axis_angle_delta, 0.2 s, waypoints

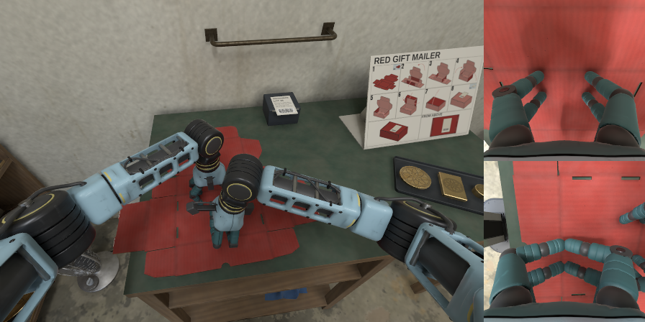R 399 8 38, 3 26 -96, 100 3 4, 0, tips 19 -6 109, 19 7 110, -19 7 109, -19 -7 110. L 522 18 17, 0 0 -100, 3 -100 0, 58, tips 19 37 131, 19 -37 131, -19 -37 131, -19 37 131. Base. Camera 129 -11 593, 66 -9 -74, -14 -99 0

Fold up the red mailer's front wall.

right position: -0.4 0.0 0.2; rotation: -0.60 -0.80 0.00 1.1; thumb: 0.0 0.0 -0.2; index: 0.0 -0.2 -0.2; middle: 0.0 -0.2 -0.2; ring: 0.0 0.2 -0.2
left position: -0.1 0.1 -1.1; rotation: 0.69 -0.73 -0.05 0.1; gripper: 5.6; thumb: 0.0 -0.1 0.0; index: 0.0 0.1 0.0; middle: 0.0 0.1 0.1; ring: 0.0 0.1 0.0
base: 0.0 0.0 0.0
